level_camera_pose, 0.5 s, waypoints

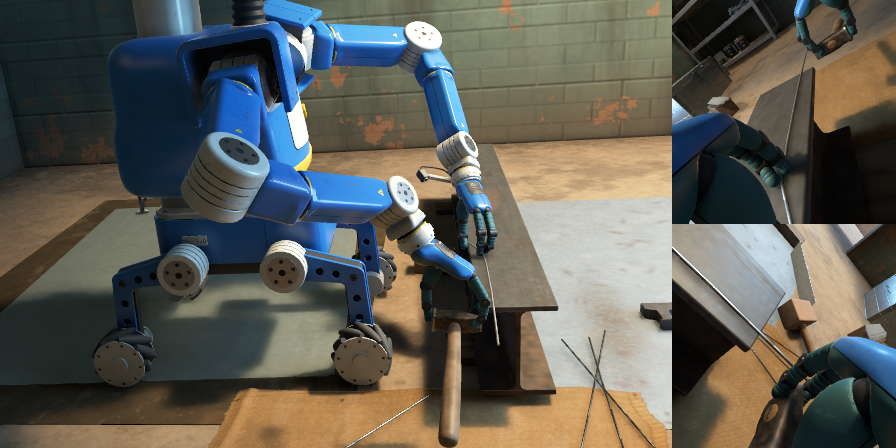R 151 573 1114, -7 99 -9, 97 5 -23, 58, tips 15 11 125, 25 79 125, 0 89 126. L 246 576 1431, -7 98 -20, -35 16 92, 57, tips 15 -9 125, 21 -83 126, 5 -80 122. Base. Camera 784, -3 33 94, 100 8 0
R538643528493599491597505477058t500500500i500500500m500500500 L562644608493598480465516592057t500500500i500500500m500500500 B500500500

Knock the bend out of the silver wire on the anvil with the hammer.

R538643528492599490597505477043t503534493i496483497m504485497 L561650609489598485464511593065t500500499i499499499m497486507
